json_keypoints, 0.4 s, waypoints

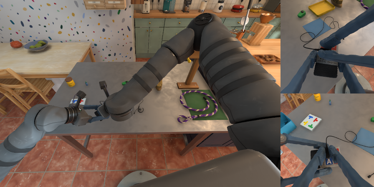R 467 82 143, 61 37 -70, 52 -86 0, 9. L 456 94 112, 41 -59 -69, -86 -51 -7, 54. Camera 97 -19 606, 65 -17 -74, -25 -97 0
{"right": {"points": [393.7, 38.5, 227.2, 459.3, 94.7, 142.6, 474.0, 70.2, 142.6]}, "left": {"points": [406.8, 164.7, 195.2, 424.2, 74.6, 109.5, 487.7, 112.5, 114.6]}}

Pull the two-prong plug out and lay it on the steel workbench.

{"right": {"points": [391.6, 39.2, 233.5, 459.8, 91.4, 149.1, 470.2, 74.2, 149.3]}, "left": {"points": [406.7, 164.8, 195.5, 428.4, 77.2, 110.2, 483.5, 110.1, 114.6]}}
